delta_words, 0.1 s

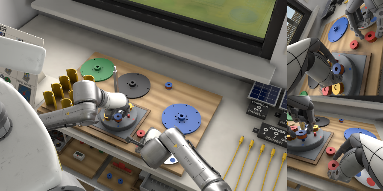R -14 1045 764, -42 87 27, 49 -3 87, 17, tips 15 27 134, 17 74 136, 7 47 80, -11 43 72. L -100 1000 864, -6 97 25, -94 2 -34, 16, tips 15 -28 134, 17 -70 136, 7 -49 67, -11 -47 60. Camera 1086, 0 72 70, 100 0 0

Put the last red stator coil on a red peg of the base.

R down 5 tipaway 0 close 4t500499500i500494500m500500500r500500500 L down 6 tipaway 0 close 15t499489497i502510498m500500500r500500500
